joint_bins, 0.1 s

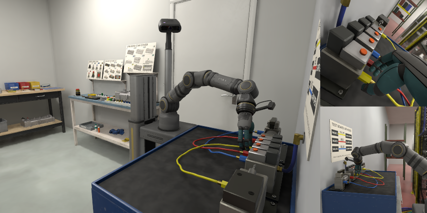R joints 19 44 -1 56 -39 63 91, 587 -292 64, 19 -5 -98, -7 -100 4, 29, tips 13 19 104, 18 61 105, 3 60 105. Torso joints 540. Base. Camera 702 -948 324, -59 78 -20, 80 60 0

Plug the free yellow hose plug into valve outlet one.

129 121 128 128 130 133 123 91 128 128 128 128 128 128 128 128 128 128 128 128 128
